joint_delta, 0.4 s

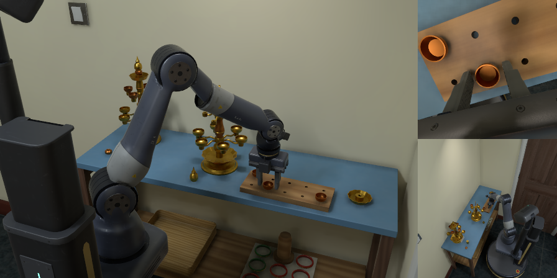R joints 47 35 87 9 51 -48, 404 -337 38, 17 -1 -99, -8 -100 0, 44. Torso joints 329. Base. Camera -704 -574 774, 83 33 -46, 36 -93 -1

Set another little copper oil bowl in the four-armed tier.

R500500501500499500456 B500500500
